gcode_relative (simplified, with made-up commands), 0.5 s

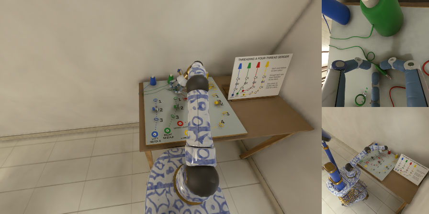R 692 -39 792, 14 52 -85, -20 -82 -53, 23, tips 0 -19 132, 17 10 133, -17 10 132. Base. Head -7 51. Camera 15 142 1431, 62 -7 -78, -11 -99 0

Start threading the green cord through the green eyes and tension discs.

G91 G1 X-0.4 Y-0.1 Z-5.2
